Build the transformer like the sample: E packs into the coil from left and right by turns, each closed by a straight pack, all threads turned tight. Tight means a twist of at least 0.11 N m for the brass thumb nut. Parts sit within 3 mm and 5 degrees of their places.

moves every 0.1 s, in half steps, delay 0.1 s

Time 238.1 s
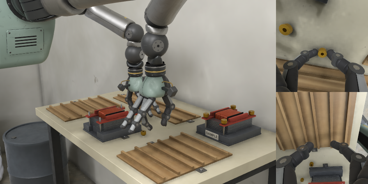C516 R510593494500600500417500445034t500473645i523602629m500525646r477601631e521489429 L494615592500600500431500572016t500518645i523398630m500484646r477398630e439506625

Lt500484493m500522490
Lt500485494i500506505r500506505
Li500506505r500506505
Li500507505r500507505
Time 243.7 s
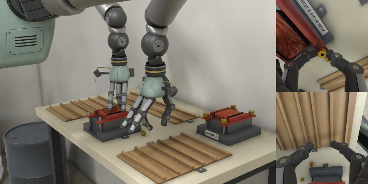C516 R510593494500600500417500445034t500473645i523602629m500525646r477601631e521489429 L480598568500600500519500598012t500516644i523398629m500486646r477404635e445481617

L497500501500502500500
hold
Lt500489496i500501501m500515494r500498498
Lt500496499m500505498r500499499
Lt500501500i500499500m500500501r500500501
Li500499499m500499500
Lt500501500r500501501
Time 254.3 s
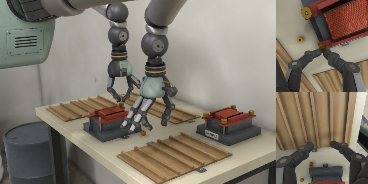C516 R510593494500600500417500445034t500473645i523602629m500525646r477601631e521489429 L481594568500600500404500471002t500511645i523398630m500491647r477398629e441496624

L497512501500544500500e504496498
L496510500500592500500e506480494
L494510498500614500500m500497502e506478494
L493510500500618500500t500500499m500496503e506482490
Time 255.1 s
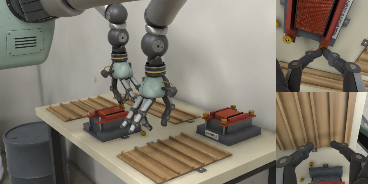C516 R510593494500600500417500445034t500473645i523602629m500525646r477601631e521489429 L481595568500600500443500582000t500511644i523398630m500493646r477398629e443487621

L491510504502618501500m500491504
L492510505502620501500t500500501m500490504
L493512503501620503500m500490504
L493512503501620503500m500490504e511478483
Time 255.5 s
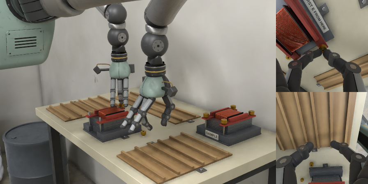C516 R510593494500600500417500445034t500473645i523602629m500525646r477601631e521490429 L481595568501600500526500597002t500511645i523398630m500492646r477398629e443483619

L492512505502620501500e510474480
L494512506500620500500e508474479
L494512506500616500500m500492504
L494512506503618499500m500493504
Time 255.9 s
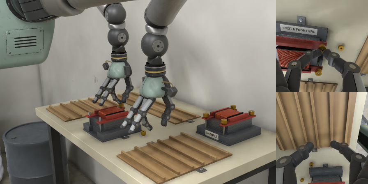C516 R510593494500600500417500445034t500473645i523602629m500525646r477601631e521489429 L481595568500600499591500542003t500511645i523398630m500491646r477398629e444476615

L494512506503618499500m500495504
L496512507500620500500m500496504e510476473
L498512506500620500500m500497504e508484479
L500512507501620498500e506500490
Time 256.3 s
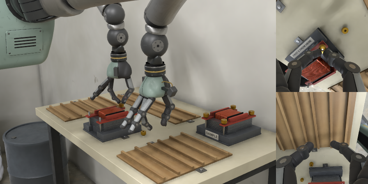C516 R510593494500600500417500445034t500473645i523602629m500525646r477601631e521489429 L480595568500600500591500458001t500511645i523398630m500492647r477398629e446471611

L501512506501618498500m500496503e506508499
L502512504500620500500m500494503e506510499
L503512502500620500500m500493503e506506494
L502512501498618499500m500491503e503508499
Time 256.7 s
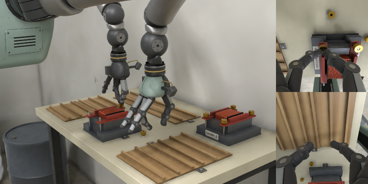C516 R510593494500600500417500445034t500473645i523602629m500525646r477601631e521489429 L480595569499600500526501404000t500511645i523398630m500494646r477398629e446470610

L501512498498618499500m500489503e503510502
L501510498498618499500m500488503
L499510497498618499500t500501499m500487504
L498510499500610500500m500488505
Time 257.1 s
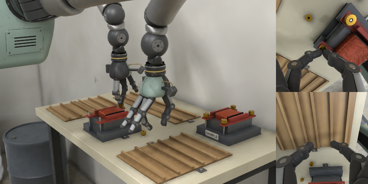C516 R510593494500600500417500445034t500473645i523602629m500525646r477601631e521489429 L480595569500600500444500417000t500510645i523398630m500492645r477398629e446468608

L498508499500572500500t500503500m500491504
L498508499t500503501m500494504
Lt500501501m500496504
Lt500500501m500498503
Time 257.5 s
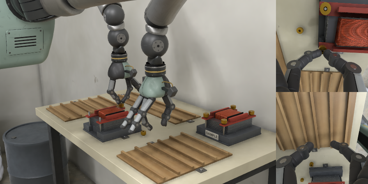C516 R510593494500600500417500445034t500473645i523602629m500525646r477601631e521489429 L481595569500600500415500447002t500512645i523398630m500493645r477398629e447466606

L497506498t500498501m500499503
L495498497t500497500m500498503
L495490497500494500500t500496500m500497503
L497490498500454500500t500498500m500495503
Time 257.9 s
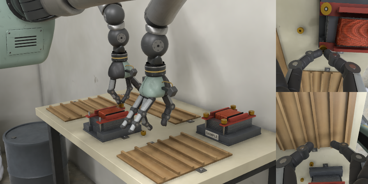C516 R510593494500600500417500445034t500473645i523602629m500525646r477601631e521489429 L481595568500600500416500446001t500511645i523398630m500493647r477398629e446466606

L497494501498410499500t500500499m500498501
L496498502498388499500t500501500m500500499
L496500502500384500500m500502498e497524519
L497500501500384500500t500501500
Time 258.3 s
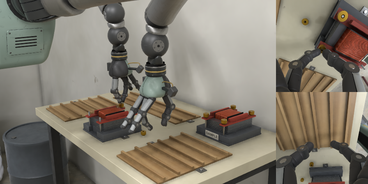C516 R510593494500600500417500445034t500473645i523602629m500525646r477601631e521489429 L480594568500600500466500406002t500510645i523398630m500491648r477398629e445470612

L497498498500384500500m500501499
L496498500500382500500t500501500
L497500501501384498500
L497500501501384498500
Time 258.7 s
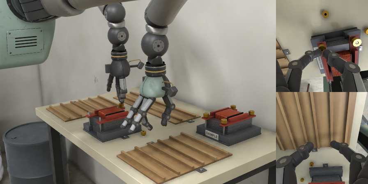C516 R510593494500600500417500445034t500473645i523602629m500525646r477601631e521489429 L480594568500600500550500413001t500511645i523398630m500492647r477398629e444477616

L496500500500386500500e498524511
L496500500500384500500
L498498499500384500500
L498498499500384500500
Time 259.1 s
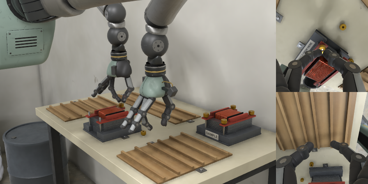C516 R510593494500600500417500445034t500473645i523602629m500525646r477601631e521490429 L480594568500600500598500481001t500511645i523398630m500492647r477398629e443483619

L497500501500382500500
L497500501501382498500e497526512
L497500501500384500500
L498498499500386500500
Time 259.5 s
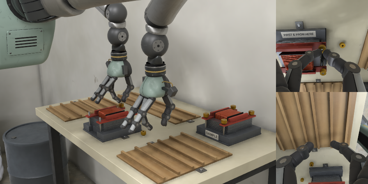C516 R510592494500600500417500445034t500473645i523602629m500525646r477601631e521489429 L480594568500600500577500564001t500511645i523398630m500492647r477398629e442489622

L497500501500386500500e498524503
L497498501501384498500e499508502
L497498501501384498500e502496497
L497498501500386500500
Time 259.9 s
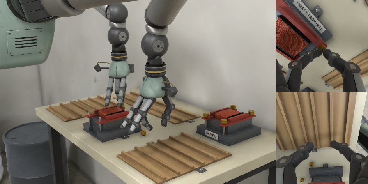C516 R510593494500600500417500445034t500473645i523602629m500525646r477601631e521489429 L480594568500600500501500600001t500511645i523398630m500492647r477398629e442491623

L497500501498386499500e499504502
L499500502498384499500e499496502
L499498502500384500500
L497498501500384500500e502498497
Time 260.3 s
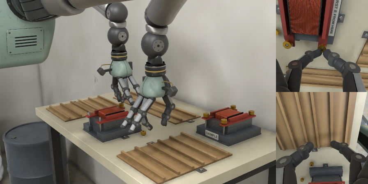C516 R510593494500600500417500445034t500473645i523602629m500525646r477601631e521489429 L481594568500600500425500566001t500511645i523398630m500492647r477398629e442492623

L497500501500384500500e502496497
L497498501500384500500
L496500500500392500500
L496510502500432500500
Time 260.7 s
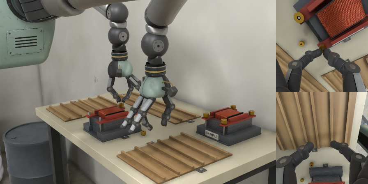C516 R510593494500600500417500445034t500473645i523602629m500525646r477601631e521489429 L481594568500600500401500486001t500511645i523398630m500492647r477398629e441494623

L496518502501484498500
L497512501500544500500e504494498
L494510498500592500500m500497502e506480490
L494510498500612500500m500496503e507478488
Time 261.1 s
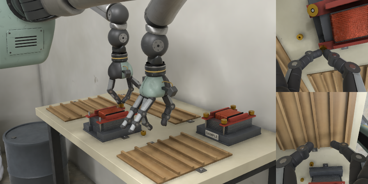C516 R510593494500600500417500445034t500473645i523602629m500525646r477601631e521490429 L481595568500600500401500490000t500511645i523398630m500494645r477398629e442493623

L493510500499618502500m500494504e507482488
L493510500501620503500t500501500e508482491
L492510502502618501500m500493504e507492493
L492510502502618501500e505490492
